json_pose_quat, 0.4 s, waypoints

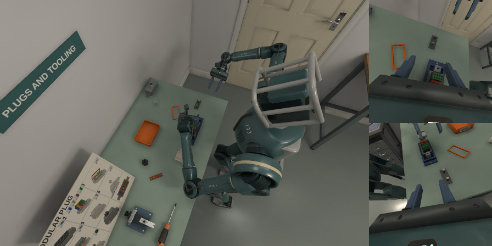R 341 -342 114, 13 80 -58, 99 -16 -1, 42. L 412 -105 104, 5 -79 -62, -100 -7 1, 72. Base. Camera 257 521 1096, 15 -48 -86, -94 -33 2
{"right": {"position": [0.341, -0.342, 0.114], "rotation": [0.298, -0.679, -0.575, -0.347], "gripper": 0.042}, "left": {"position": [0.412, -0.105, 0.104], "rotation": [0.301, 0.659, -0.611, 0.319], "gripper": 0.072}, "base": [0.000, 0.000, 0.000]}

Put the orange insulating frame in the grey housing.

{"left": {"position": [0.507, -0.132, 0.097], "rotation": [0.255, 0.741, -0.488, 0.384]}}
